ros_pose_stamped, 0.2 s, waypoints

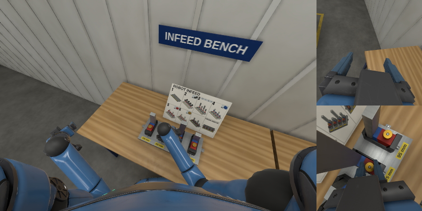R 404 -152 86, 11 -49 -86, -97 -23 1, 27. L 393 507 265, 58 55 -60, 71 -70 5, 94. Base. Camera 105 -2 851, 61 -2 -80, -3 -100 0
right_pose: {position: {x: 0.4044, y: -0.1517, z: 0.0864}, orientation: {x: 0.758, y: -0.598, z: 0.203, w: 0.166}}
right_gripper: {position: 0.0270}
left_pose: {position: {x: 0.3927, y: 0.5073, z: 0.2649}, orientation: {x: -0.820, y: -0.355, z: -0.422, w: 0.152}}
left_gripper: {position: 0.0940}
base: {forward: 0.0000, left: 0.0000, turn_left: 0.000}

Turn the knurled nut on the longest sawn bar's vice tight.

right_pose: {position: {x: 0.4048, y: -0.1500, z: 0.0862}, orientation: {x: 0.798, y: -0.544, z: 0.212, w: 0.148}}
right_gripper: {position: 0.0420}
left_pose: {position: {x: 0.3925, y: 0.5073, z: 0.2649}, orientation: {x: -0.820, y: -0.355, z: -0.422, w: 0.151}}
base: {forward: 0.0001, left: -0.0001, turn_left: 0.000}
